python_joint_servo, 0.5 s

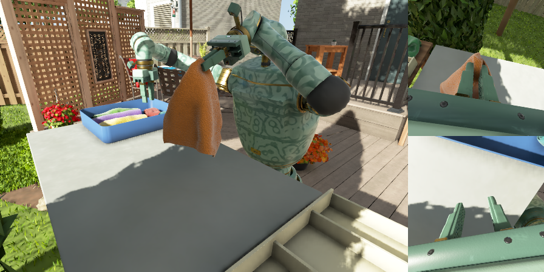R joints 138 50 -101 93 -112 124 61, 552 -279 990, 0 3 -100, -86 -50 -1, 40. L joints 121 30 -57 116 104 -140 -59, 585 130 1163, 90 2 -44, 2 -100 -1, 10. Torso joints 152. Base. Camera 975 620 1232, -58 -72 -39, -78 62 1
right.servo_j([2.410, 0.866, -1.757, 1.629, -1.954, 2.164, 1.059])
right.gripper.move(0.040)
left.servo_j([2.116, 0.519, -0.999, 2.032, 1.822, -2.450, -1.027])
left.gripper.move(0.010)
torso.move(0.152)
base.move(0.000, 0.000, 0.000)

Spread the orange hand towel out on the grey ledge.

right.servo_j([2.413, 0.865, -1.757, 1.629, -1.955, 2.167, 1.058])
left.servo_j([2.025, 0.623, -1.008, 2.150, 1.889, -2.434, -0.985])
left.gripper.move(0.006)
torso.move(0.151)
